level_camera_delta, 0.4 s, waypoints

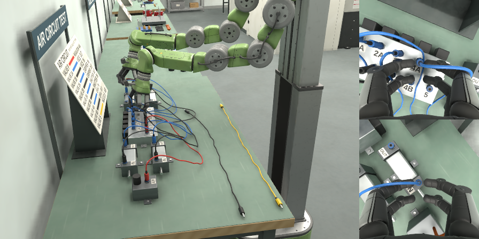R -297 631 1711, -24 90 -37, -88 -4 47, 16, tips 18 -16 131, 18 16 131, -18 16 131, -18 -16 130. L -223 649 1444, -28 95 -15, -46 0 89, 16, tips 18 16 131, 18 -16 131, -18 -16 131, -18 16 130. Base. Camera 709, -2 44 90, 100 4 0

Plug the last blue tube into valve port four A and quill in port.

R500500500500500500501t500501500i500501500m500500500r500499500 L500501500499500501496t500497500i500503500m500503500r500497500 B499501500
